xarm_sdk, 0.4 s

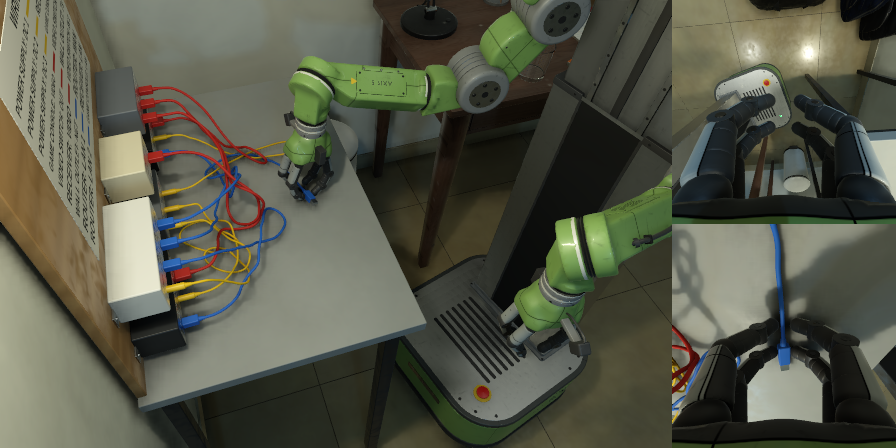R 403 -316 16, 14 0 -99, -99 0 -14, 12, tips 19 -13 146, 18 15 146, -18 15 146, -18 -16 146. L 277 198 51, 0 -1 -100, 94 -35 1, 20, tips 18 18 147, 18 -18 147, -18 -18 147, -18 18 147. Base. Camera 759 363 841, -34 -53 -78, -84 54 0
right.set_servo_cartesian([402.7, -316.0, 15.8, -171.7, 0.1, -89.8])
right.set_gripper_position(80)
right.move_thumb(18.7, -12.9, 146.5)
right.move_index(18.4, 14.9, 145.8)
right.move_middle(-18.4, 15.2, 145.8)
right.move_ring(-18.4, -15.6, 146.5)
left.set_servo_cartesian([277.3, 198.0, 50.7, 179.7, 0.2, 69.3])
left.set_gripper_position(133)
left.move_thumb(18.4, 18.1, 146.7)
left.move_index(18.4, -17.6, 146.7)
left.move_middle(-18.4, -17.8, 146.7)
left.move_ring(-18.4, 17.7, 146.6)
base.move(0.0, 0.0, 0.0)

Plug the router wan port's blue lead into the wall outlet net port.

right.set_servo_cartesian([403.0, -316.2, 14.4, -171.6, 0.1, -89.8])
right.set_gripper_position(0)
right.move_thumb(18.7, -5.0, 146.5)
right.move_index(18.4, 8.8, 146.4)
right.move_middle(-18.4, 16.0, 146.9)
right.move_ring(-18.4, -16.0, 146.2)
left.set_servo_cartesian([277.4, 197.9, 50.7, 179.7, 0.2, 69.3])
left.set_gripper_position(134)
left.move_thumb(18.4, 17.5, 146.7)
left.move_index(18.4, -18.3, 147.2)
left.move_middle(-18.4, -17.4, 147.1)
left.move_ring(-18.4, 18.3, 147.0)
base.move(0.1, 0.0, 0.0)
